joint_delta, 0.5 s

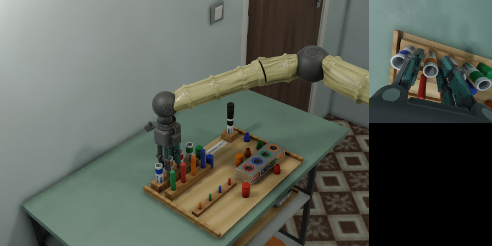R joints 97 10 69 63 106 76 -128, 916 52 95, -1 -1 -100, -5 -100 1, 38. Torso joints 652. Camera 42 979 1105, 54 -63 -56, -77 -64 -3

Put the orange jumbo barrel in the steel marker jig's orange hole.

R501500500500501501500482
